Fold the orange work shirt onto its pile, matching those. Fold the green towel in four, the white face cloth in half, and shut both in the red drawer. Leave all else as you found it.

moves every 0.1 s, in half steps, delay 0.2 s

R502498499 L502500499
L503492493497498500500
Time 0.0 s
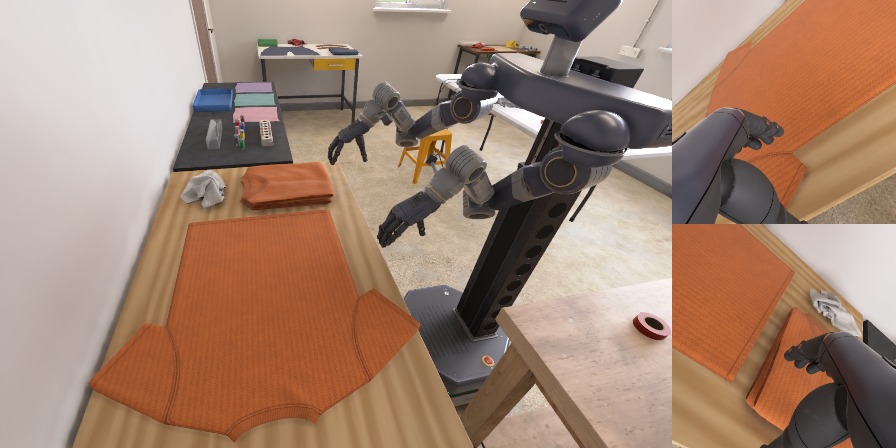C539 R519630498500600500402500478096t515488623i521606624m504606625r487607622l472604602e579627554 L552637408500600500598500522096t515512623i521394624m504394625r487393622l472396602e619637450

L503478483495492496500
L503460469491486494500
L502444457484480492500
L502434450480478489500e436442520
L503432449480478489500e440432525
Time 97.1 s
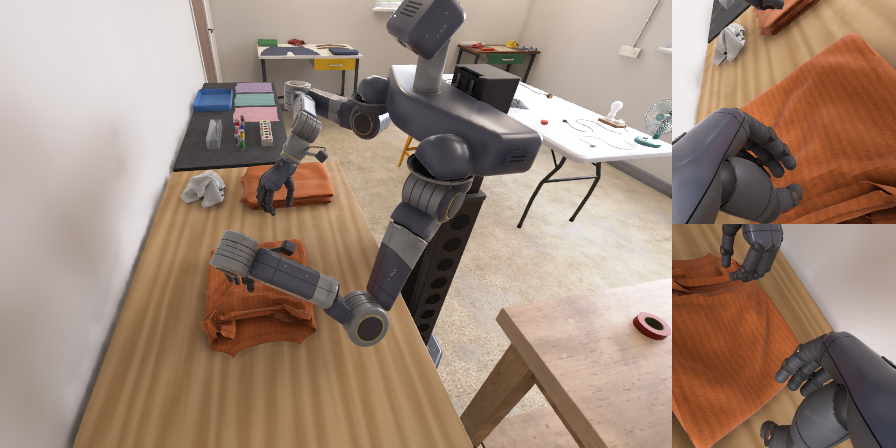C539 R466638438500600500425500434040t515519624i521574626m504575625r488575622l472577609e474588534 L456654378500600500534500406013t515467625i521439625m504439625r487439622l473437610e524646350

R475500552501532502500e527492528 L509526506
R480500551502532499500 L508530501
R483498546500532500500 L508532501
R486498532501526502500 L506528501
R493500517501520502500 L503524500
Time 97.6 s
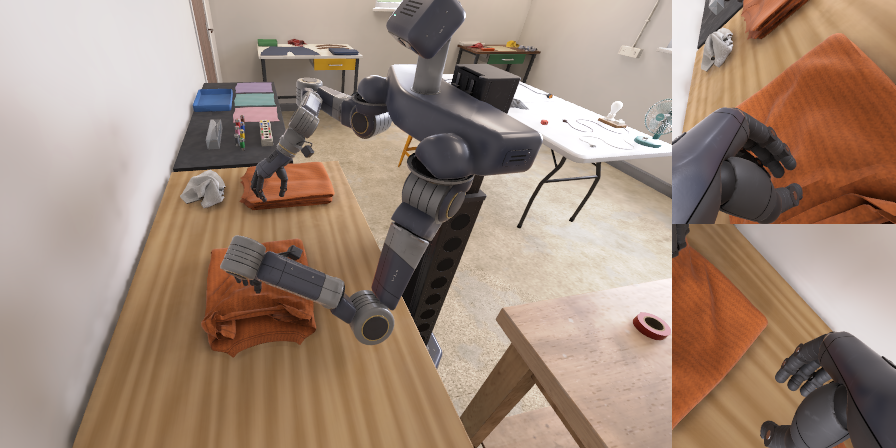C539 R458638454500600500407500463040t515519624i521574626m504575625r488575622l472577609e484588544 L459661381500600500531500405013t515467625i521439625m504439625r487439622l473437610e529651353

R497500507500514500500 L502516499
R500498503500510500500 L502510499
R501498502
L503500500
hold
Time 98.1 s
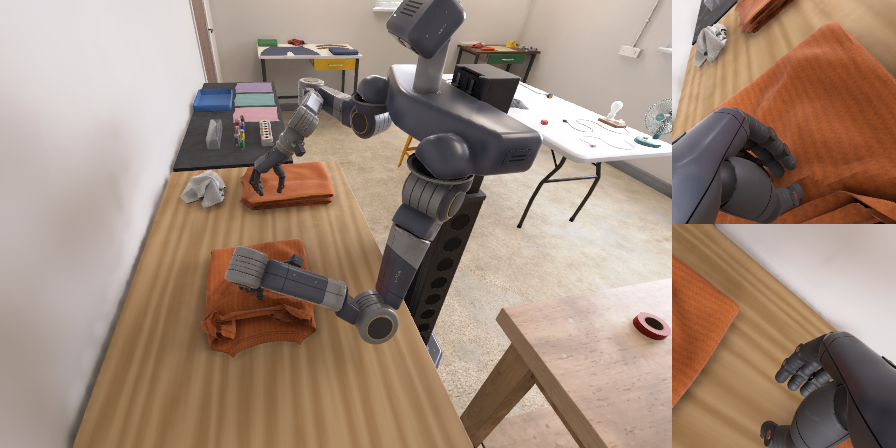C539 R456638458500600500403500478040t515519624i521574626m504575625r488575622l472577609e483588544 L460666381500600500531500405013t515467625i521439625m504439625r487439622l473437610e531652355

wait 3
R503500498 L502500499
hold
hold
L502498499
hold
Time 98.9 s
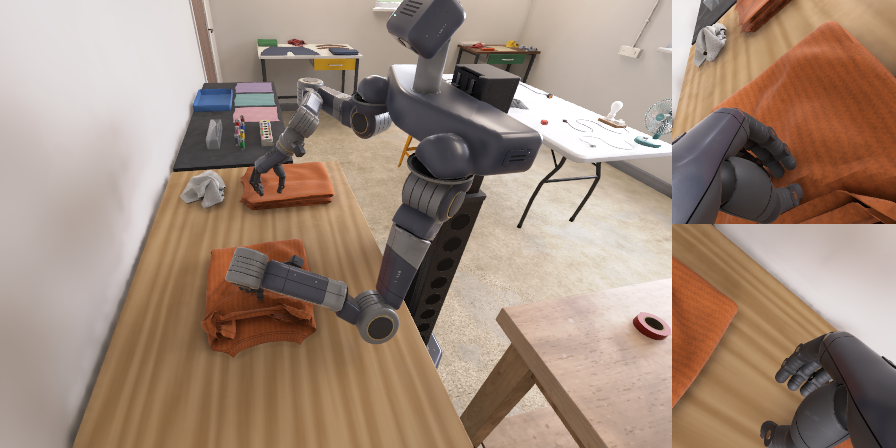C539 R456638458500600500403500477040t515519624i521574626m504575625r488575622l472577609e483588543 L460667381500600500531500405013t515467625i521439625m504439625r487439622l473437610e531652355

hold
L503510498
L503518498
L504518495
L504514492
L505510487
L507506478
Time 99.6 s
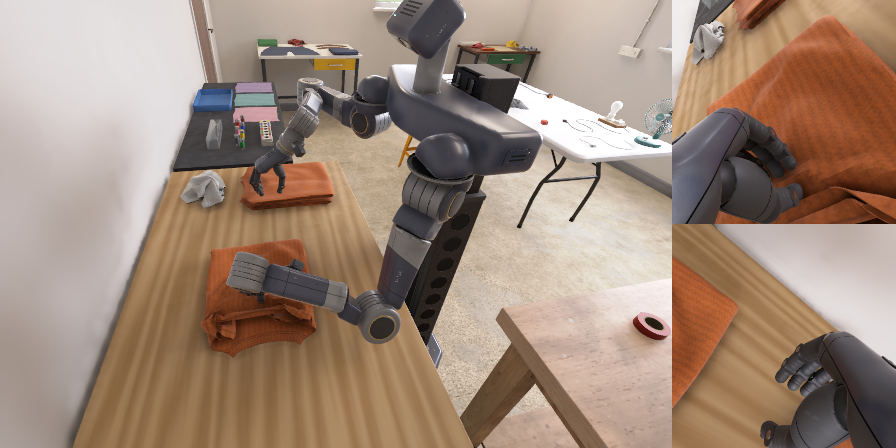C539 R456638458500600500403500478040t515519624i521574626m504575625r488575622l472577609e483588543 L460670380500600500531500405013t515467625i521439625m504439625r487439622l473437610e532653355

L506504471
L509502467
L511502463
L511504460
L512504458
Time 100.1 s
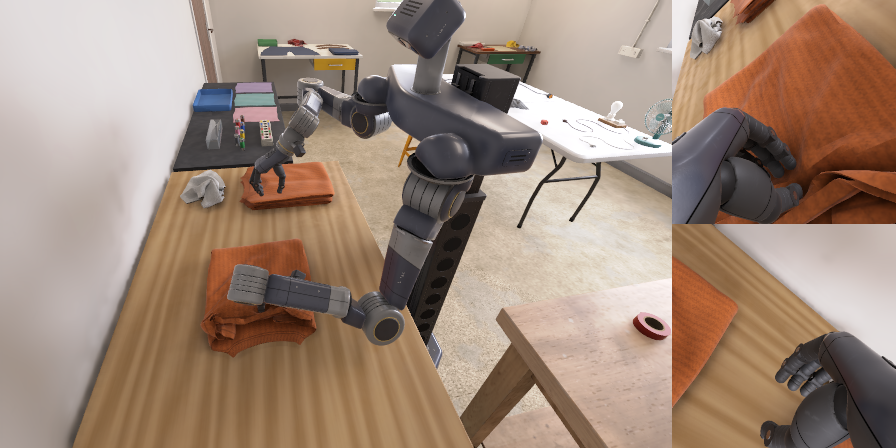C539 R456638458500600500403500478040t515519624i521574626m504575625r488575622l472577609e483588543 L461671374500600500531500405013t515467625i521439625m504439625r487439622l473437610e534653354

L512502458
L512500458
L512500455i500501500
L512496458
L511490460
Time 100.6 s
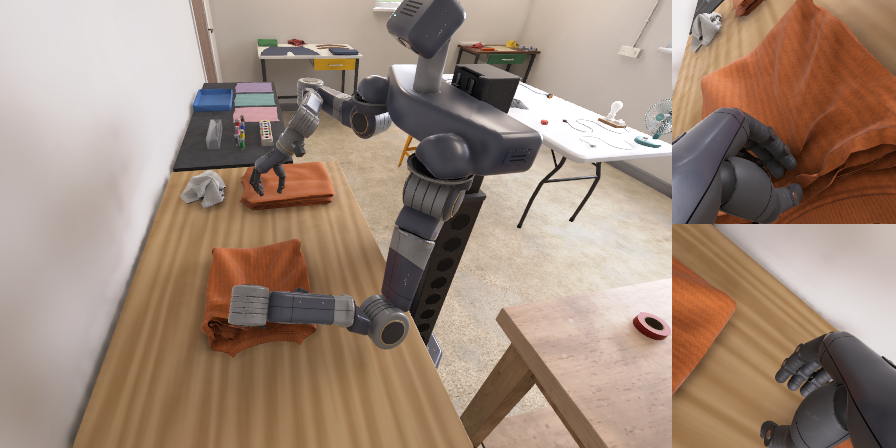C539 R456638458500600500403500478040t515519624i521574626m504575625r488575622l472577609e483588543 L464672362500600500531500405014t515467625i521439625m504439625r487439622l473437610e536652351

L508480470
L506468481e497482468
L502446496e496472456
L500428510e492462450
R503498500 L496420522e488452448
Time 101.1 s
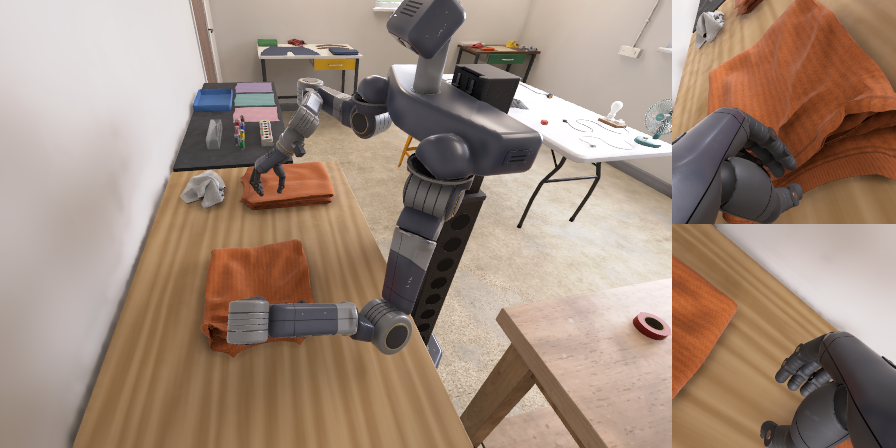C539 R456638458500600500403500477040t515519624i521574626m504575625r488575622l472577609e483588543 L466667354500600500531500405013t515467625i521440625m504439625r487439622l473437610e536648344

L496422530e488448448
L495434535e486452456
L496450532e485462469
L497472520e490478485
L500490507
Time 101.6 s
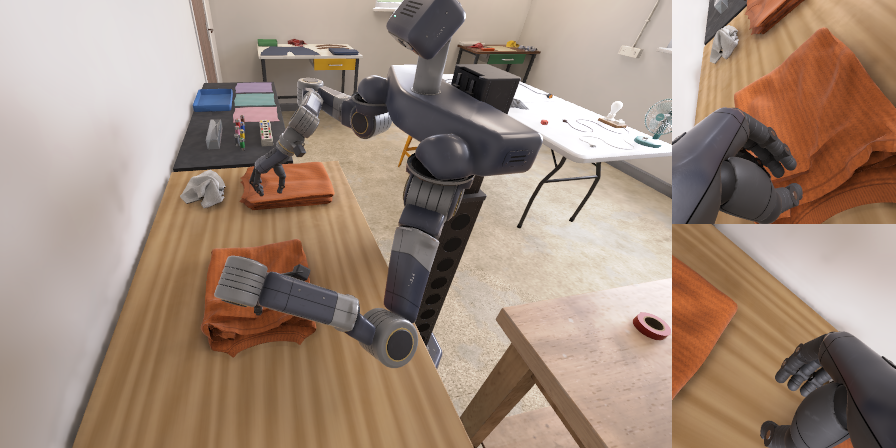C539 R456638458500600500403500478040t515519624i521574626m504575625r488575622l472577609e483588543 L465649360500600500531500405013t515467625i521440625m504439625r487439622l473437610e533638333

hold
hold
R502498499
R502490499e498484497 L503490500e497490500
R501474502e499468498 L503476500e497474500
R501460502e499460498 L502460499e497460500
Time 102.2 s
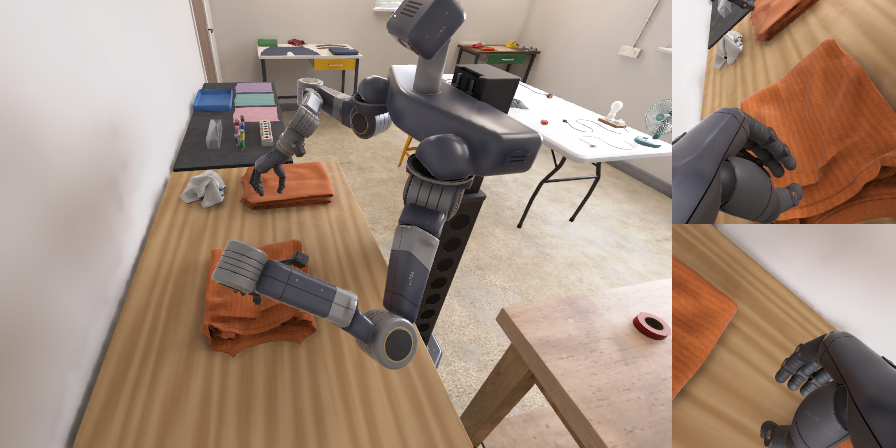C539 R456638458500600500403500477040t515519624i521574626m504575625r488575622l472577609e483588543 L464645362500600500531500405013t515467625i521440625m504439625r487439622l473437610e532635331

R503450500e499456498 L503450500e494452499
R503448500e499456498 L501448502e494452499
R503452500e499456498 L501452502e494454499
R501460502e499460498 L503460500e497458500
R501462502e499462498 L503460500e498460501
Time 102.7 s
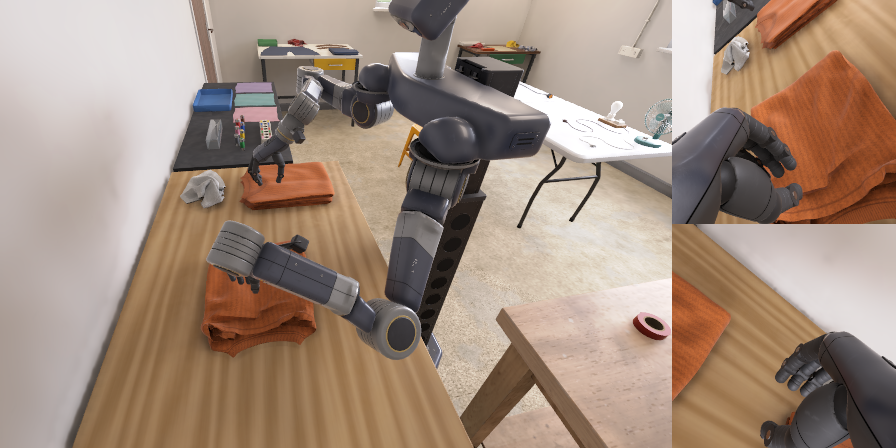C539 R456627458500600500403500477040t515519624i521574626m504575625r488575622l472577609e483577543 L464634362500600500531500405013t515467625i521440625m504439625r487439622l473437610e532625331

R503466500e499464498 L502466499e500462503
R503480500e498474497 L503480500e502472503
hold
hold
hold
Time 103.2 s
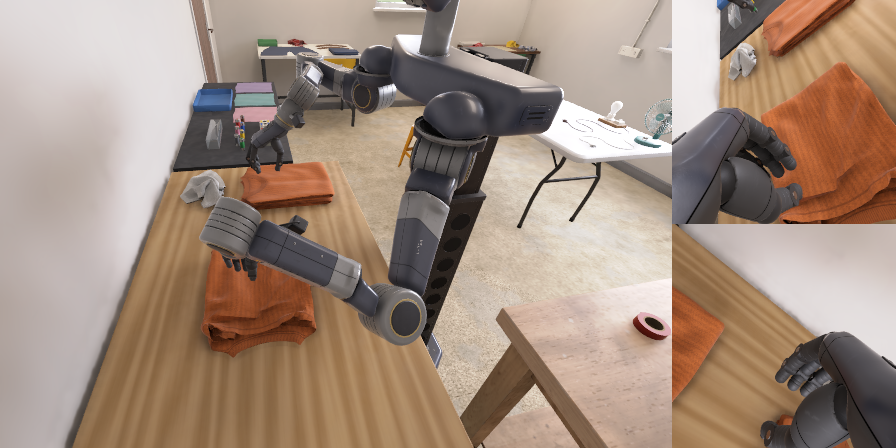C539 R456618458500600500403500478040t515519624i521574626m504575625r488575622l472577609e483567543 L464625362500600500531500405013t515467625i521440625m504439625r487439622l473437610e533615331

hold
hold
R503498500500500500500 B500500497
B500501488
B500501476
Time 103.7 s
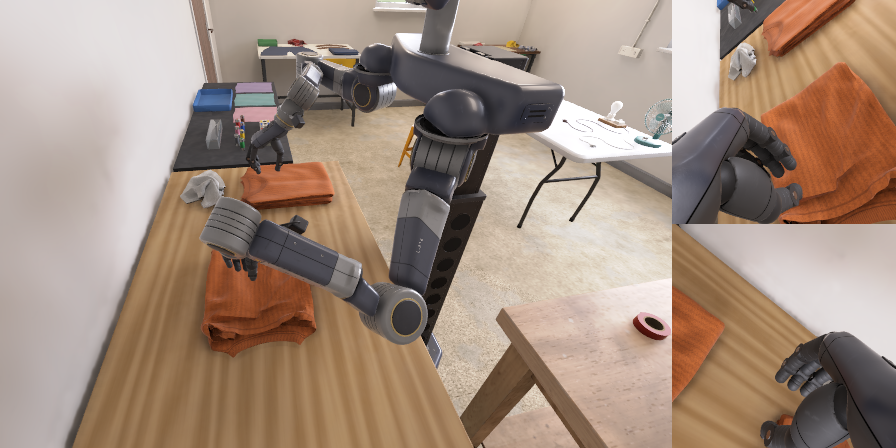C539 R456618458500600500403500478040t515519624i521574626m504575625r488575622l472577609e483567543 L464625362500600500531500405013t515467625i521440625m504439625r487439622l473437610e532615331

B501501464
B501502454
B501503445
B501503438
B501503431
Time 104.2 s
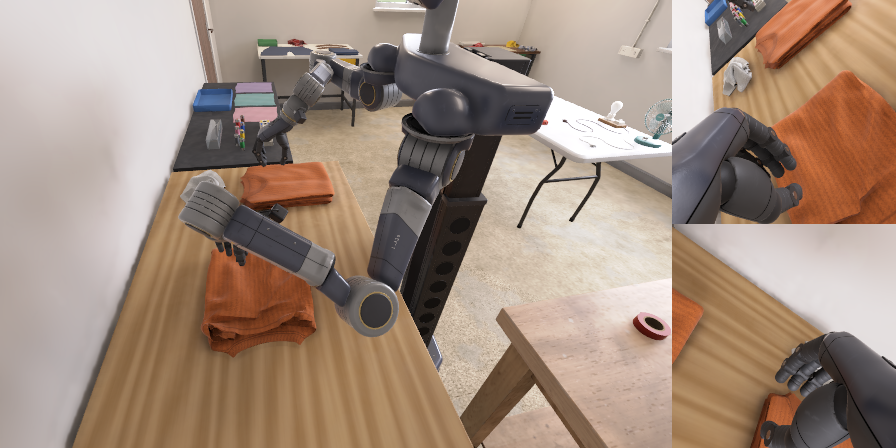C539 R460618473500600500400500492040t515519624i521574626m504575625r488575622l472577609e499567553 L453625377500600500517500401013t515467625i521440625m504439625r487439622l473437610e516615336

R503498500 B501503426
B501503423
B501503423
B501504424
B501504427
